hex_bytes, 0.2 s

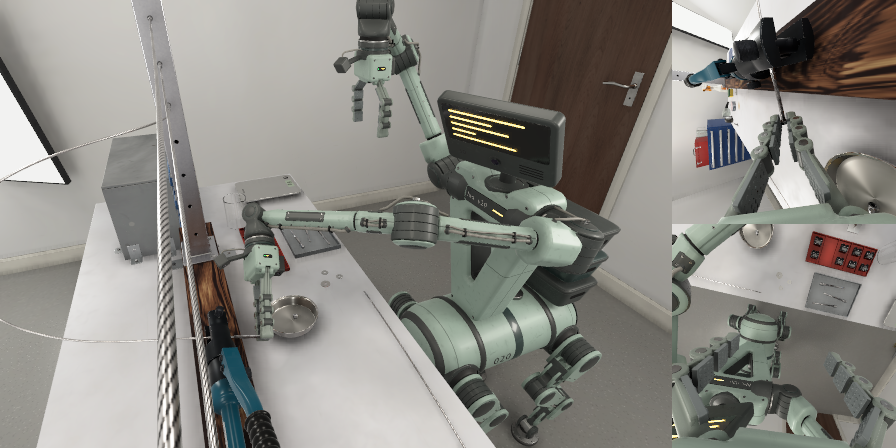R 77 279 889, 0 100 0, -37 0 93, 116. L -136 566 545, 14 53 -84, -47 78 42, 9. Camera 1410, 0 52 86, 100 0 0

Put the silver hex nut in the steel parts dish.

8007FF8008008008000007F57FE8007E280A814EDE
